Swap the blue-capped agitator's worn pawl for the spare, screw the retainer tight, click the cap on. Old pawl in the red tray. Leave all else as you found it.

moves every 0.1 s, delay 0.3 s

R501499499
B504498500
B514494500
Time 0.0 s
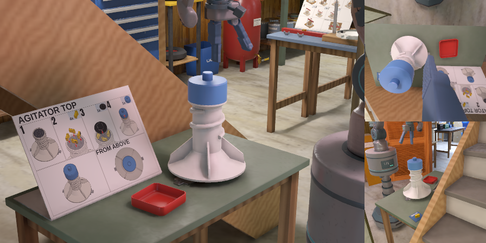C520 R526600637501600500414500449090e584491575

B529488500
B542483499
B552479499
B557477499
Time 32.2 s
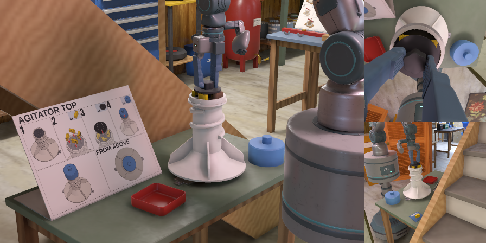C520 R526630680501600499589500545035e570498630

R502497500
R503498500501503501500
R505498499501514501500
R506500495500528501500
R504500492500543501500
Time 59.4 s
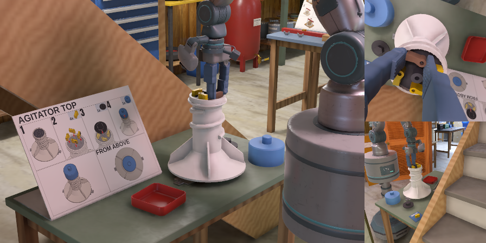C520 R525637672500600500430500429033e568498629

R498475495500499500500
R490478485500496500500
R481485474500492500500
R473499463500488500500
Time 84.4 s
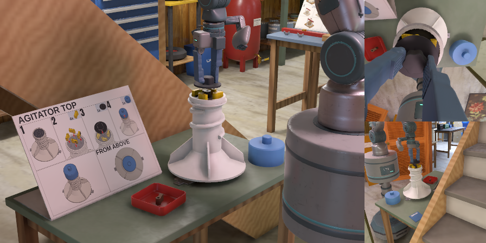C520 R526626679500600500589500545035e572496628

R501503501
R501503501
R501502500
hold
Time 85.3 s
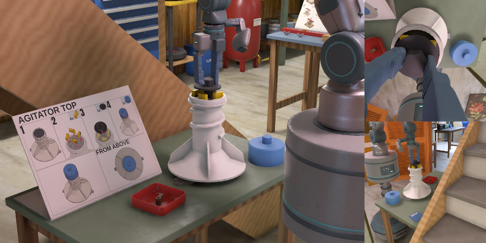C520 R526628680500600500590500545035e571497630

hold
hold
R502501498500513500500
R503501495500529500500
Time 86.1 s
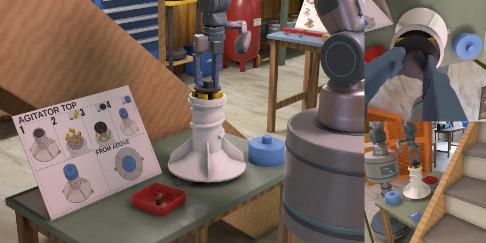C520 R526629679500600500598500521035e571497629

R497501491499563501500
R495502492499563501500
R494502493499563501500
R493502495499563501500
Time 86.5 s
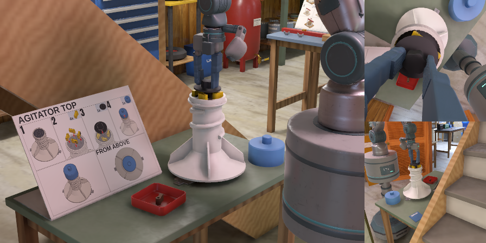C520 R525629675500600500581500441035e571496627

R492502497500563501500
R492502499500563500500
R492502501500563500500
R493502503500563501500
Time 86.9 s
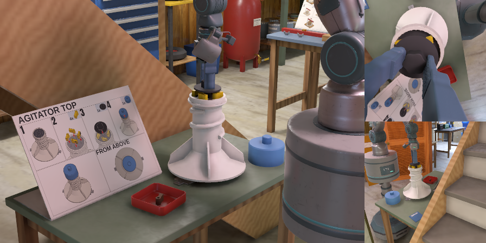C520 R522629673500600500506500400035e570496627

R494501504500562501500
R495501506500562501500
R497501507500563501500
R499501508500563501500
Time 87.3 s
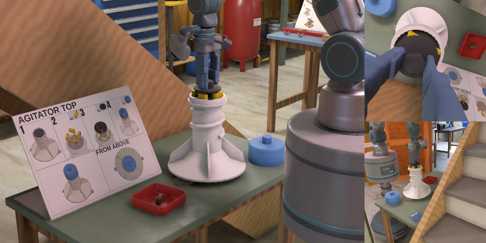C520 R518630675500600500427500431035e567498628

R501501508500563501500
R502501508500563501500
R504501507500563501500
R506501506500562501500
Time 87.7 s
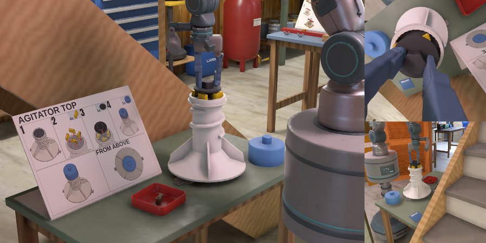C520 R517630678500600500401500511035e566499630

R508501505500562501500
R509501504500563500500
R510501502500563500500
R510501500500561500500
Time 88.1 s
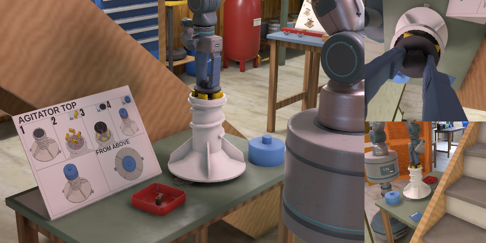C520 R519630681500600500445500583035e567500631

R509501499500553500500
R507501498500542500500
R504501499500524500500
R502501500500510500500
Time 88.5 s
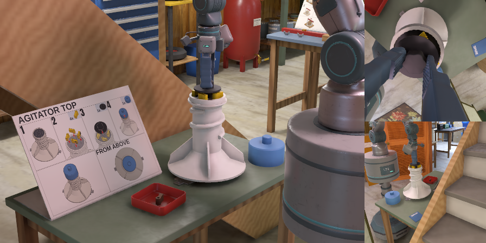C520 R523630682500600500527500596035e568499632

R501501500
hold
R501501500500500500512
R502500501
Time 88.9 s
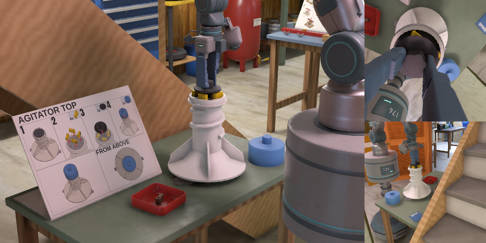C520 R524630682500600500554500584035e569498631

R502499501500498500500
R501498502500487500500
R498497502500473500500
R494498502501457500500
R490499502501445500500
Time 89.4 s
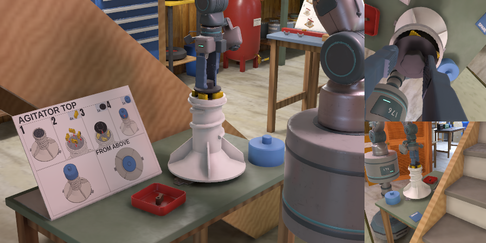C520 R524630682500600500551500586047e569499632

R489499499500439500500
R490499496500438500500
R491499493500438500500
R492498492500438500500
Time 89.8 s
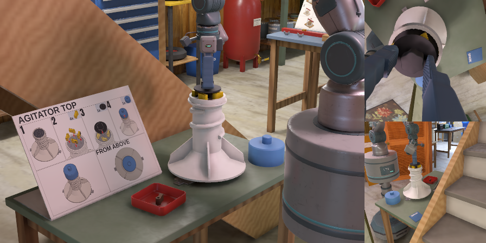C520 R521630683500600500490500599047e568499632

R494498490500439500500
R496499489500439501500
R498499487500438501500
R501499488500438500500
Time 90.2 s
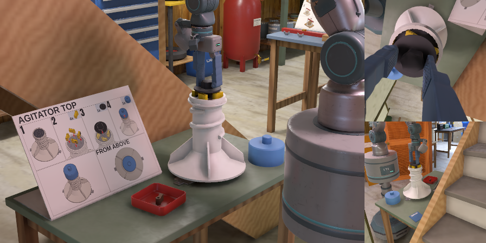C520 R517630681501600500417501556047e566500631

R504499488500438500500
R506499489500438500500
R508498490500439500500
R510499492500439500500
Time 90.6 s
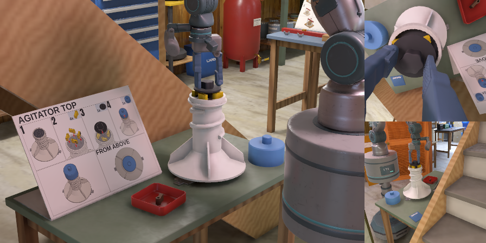C520 R516630676500600500404500473047e566499629

R512499494500438500500
R513499496500438500500
R513498499500438500500
R513499502500438499500
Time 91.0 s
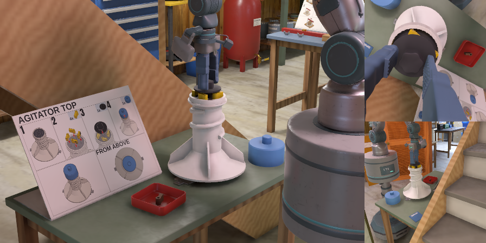C520 R519630673500600500459500409047e568497627

R512499505501438499500
R511499506501438499500
R509499508500439500500
R507499510500439500500
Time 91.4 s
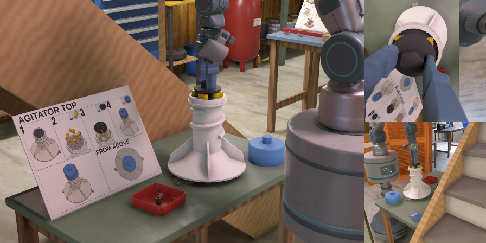C520 R524630673500600500544500410047e570496626

R505499511500438500500
R502499511501439499500
R499499509501448499500
R497499506501459500500
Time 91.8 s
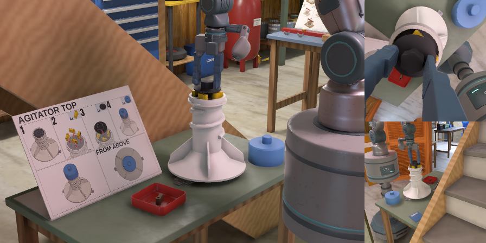C520 R527630676499600500597500475047e572496628

R497498502500476500500
hold
R501499499
hold
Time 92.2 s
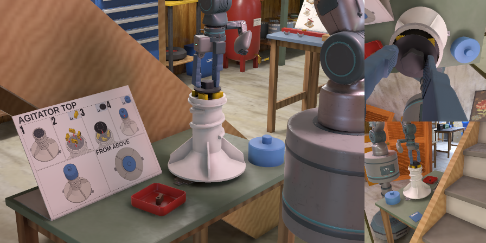C520 R526630680500600500591500542047e571497630

hold
hold
R500499499501500501460
R500499499501502501460
R500498497500513500460
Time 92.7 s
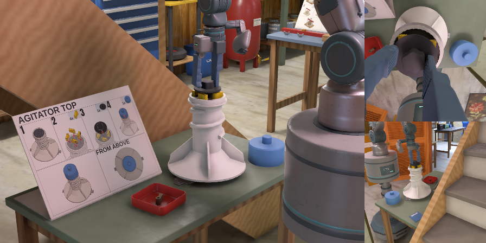C520 R526630680500600500590500544047e571497630

R501498495500528500500
R502498493500544500463
R501498491500555501500
R499498490499560501500
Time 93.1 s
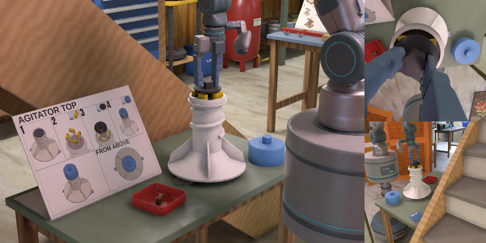C520 R526630679500600500594500534036e571497630

R498498491499562501500
R496498492499562501500
R494498493500562502500
R493498495500562502500
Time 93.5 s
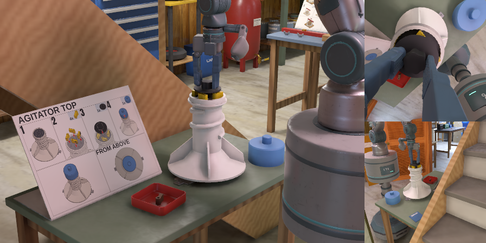C520 R526630676501600500591499459036e571496628

R492498496500562502500
R492498498500562502500
R492499500500562502500
R493499502501562502500
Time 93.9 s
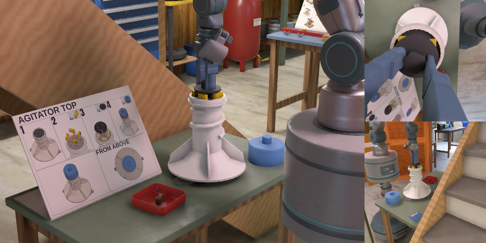C520 R523630673501600500527500404036e569496627

R494499504501562501500
R495498505500562501500
R496498507500562501500
R498499507500562501500
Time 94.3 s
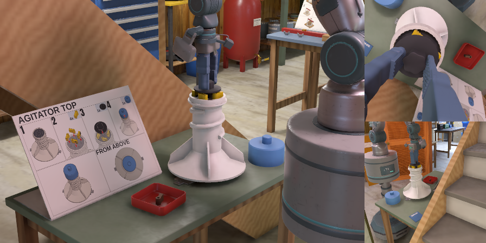C520 R519630674501600500443500418036e568497627

R500499508500562501500
R502499508500562501500
R504499508500562501500
R506499507500562501500
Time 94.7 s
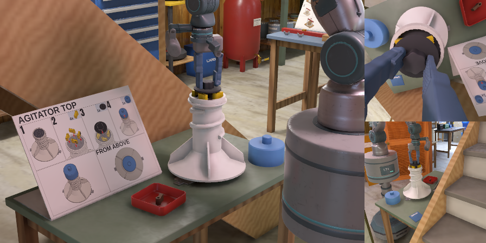C520 R517630678500600500400500490036e566499629

R508499506500562501500
R509499504500562500500
R510499502500562500500
R510499500500562500500
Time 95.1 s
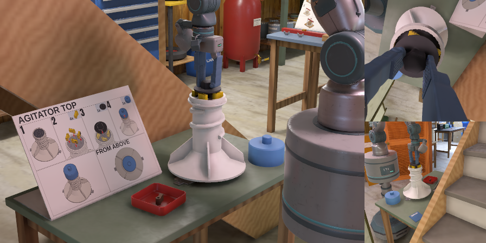C520 R518630681500600499429500570036e566500631

R510499499500560500500
R509499497500552500500
R507499497500541500500
R504499498500524500500
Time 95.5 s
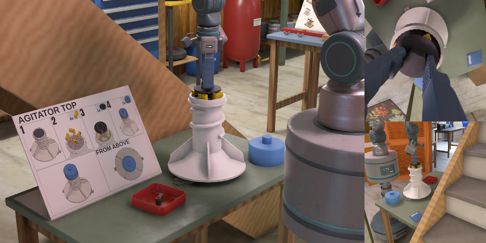C520 R522630682500600500508500600036e568499632

hold
R501499499
hold
R501499499500500500511
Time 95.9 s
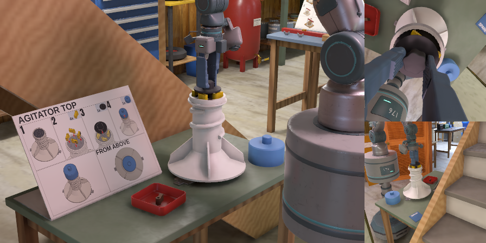C520 R524630682500600500554500584036e569498631

R501499500
R502498501500498500500
R500498503500487500500
R498498504500473500500
R494499503500456500500
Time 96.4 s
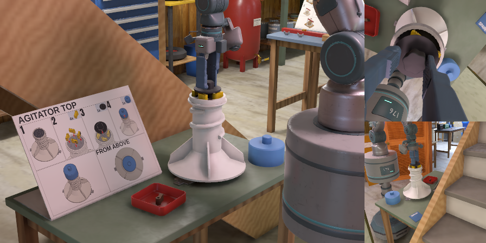C520 R524630682500600500554500584047e569498631

R490499502501445500500
R488499499501439500500
R489499496500438500500
R491499493500438500500
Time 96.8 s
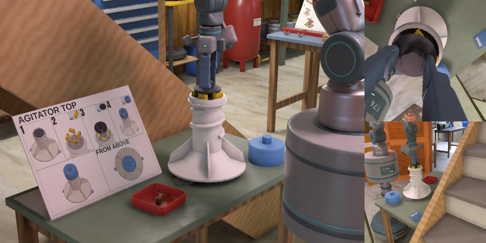C520 R523630683500600500522500598047e569499632

R492499492500438500500
R494499490500438500500
R496498489500439501500
R499498487500439501500
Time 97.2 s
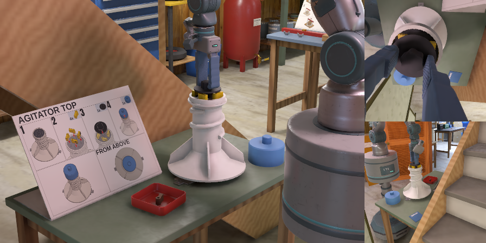C520 R518630682500600500440500580047e566500632

R501498487500438500500
R504499488500438500500
R506499489500438500500
R508499491500438500500
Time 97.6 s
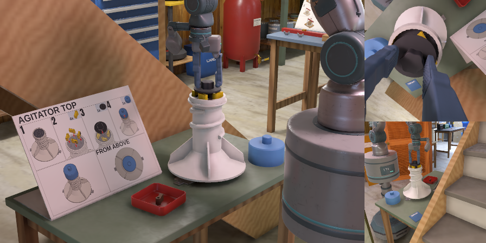C520 R516630678500600500400500505047e566499630

R510499492500438500500
R511499494500439500500
R513499496500439500500
R513498499500438500500
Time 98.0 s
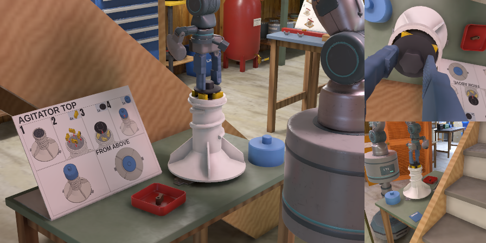C520 R518630674500600500432500427047e567498627

R513499502500438499500
R512499505501438499500
R511499506501438500500
R509499508500438500500
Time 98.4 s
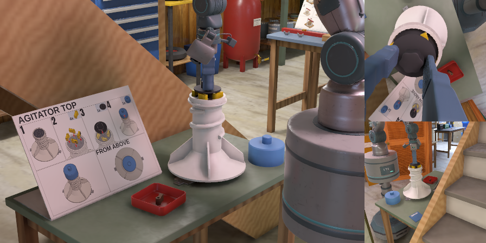C520 R522630672500600500512500401047e570496626

R507499509500438499500
R505499511501438499500
R502498511501440500500
R499498509500448500500
